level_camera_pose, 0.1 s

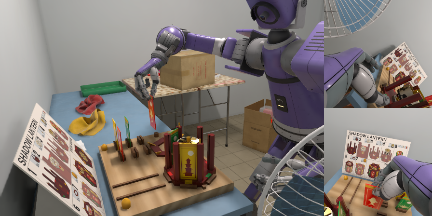R -54 220 780, 11 90 -43, -95 -3 -30, 0, tips 15 40 124, 24 53 126, 7 53 125, -10 42 56. L 252 373 547, -83 7 55, 55 -11 83, 70, tips 15 -4 124, 21 -89 126, 4 -89 125, -12 -90 122. Base. Camera 486, -2 32 95, 100 5 0
R486555445511590457405497470000t500500500i500500500m500500500r500500500 L563593387417507555555489583070t500500500i500500500m500500500r500500500 B500500500

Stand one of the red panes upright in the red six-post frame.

R492550434511590457405497470000t502516494i498491497m499492496 Li500501500
